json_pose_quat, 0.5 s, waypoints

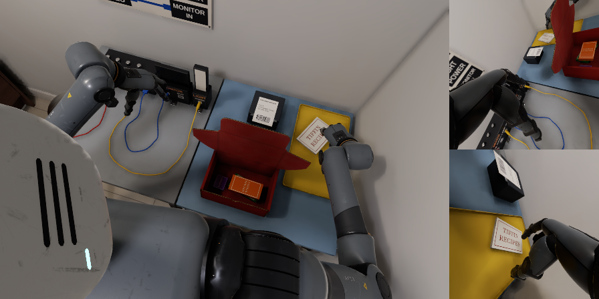R 542 -505 91, 24 -33 -91, 90 44 8, 46, tips 17 5 124, 27 90 125, 6 44 75, -13 40 67. L 481 107 273, -6 7 -100, -68 73 9, 96, tips 17 13 122, 29 -106 123, 6 -107 125, -18 -107 121. Base. Camera 54 -155 950, 42 2 -91, 14 -99 4
{"right": {"position": [0.542, -0.505, 0.091], "rotation": [0.193, 0.524, 0.826, -0.076], "gripper": 0.046, "thumb": [0.017, 0.005, 0.124], "index": [0.027, 0.090, 0.125], "middle": [0.006, 0.044, 0.075], "ring": [-0.013, 0.040, 0.067]}, "left": {"position": [0.481, 0.107, 0.273], "rotation": [0.014, 0.366, -0.930, -0.041], "gripper": 0.096, "thumb": [0.017, 0.013, 0.122], "index": [0.029, -0.106, 0.123], "middle": [0.006, -0.107, 0.125], "ring": [-0.018, -0.107, 0.121]}, "base": [0.000, 0.000, 0.000]}

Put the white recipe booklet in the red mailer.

{"right": {"position": [0.567, -0.496, 0.075], "rotation": [0.166, 0.462, 0.869, -0.058], "gripper": 0.069, "thumb": [0.017, -0.013, 0.122], "index": [0.029, 0.105, 0.123], "ring": [-0.014, 0.040, 0.066]}}
